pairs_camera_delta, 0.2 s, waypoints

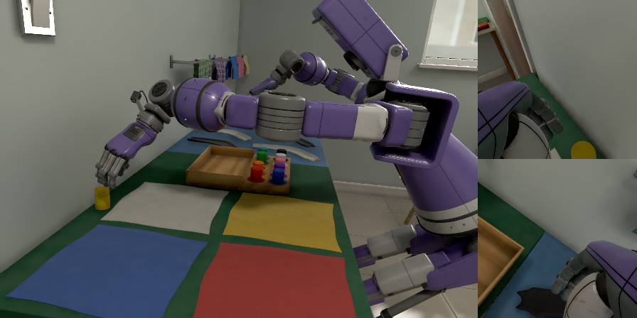R 73 -171 1329, -6 95 30, -99 -10 12, 41, tips 15 19 124, 21 75 125, 4 74 126, -13 76 122. L -296 37 825, -39 83 39, 35 -25 90, 44, tips 15 -18 124, 21 -76 125, 4 -76 125, -12 -76 122. Base. Camera 385, 6 -95 -29

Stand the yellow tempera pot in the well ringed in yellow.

R: position x=+0 y=+0 z=+0 grip=+1 thumb thumb_x=+0 thumb_y=+0 thumb_z=+0 index index_x=+0 index_y=+0 index_z=+0 middle middle_x=-1 middle_y=+0 middle_z=+0 ring ring_x=+0 ring_y=-1 ring_z=+0 | L: position x=-1 y=+0 z=+1 rotation rx=+0.1 ry=-0.3 rz=+0.0 grip=+1 thumb thumb_x=+0 thumb_y=+0 thumb_z=+0 index index_x=+0 index_y=+0 index_z=+0 middle middle_x=+0 middle_y=+0 middle_z=+0 ring ring_x=+0 ring_y=+0 ring_z=+0 | base forward=+0 left=+0 turn_left=+0.0
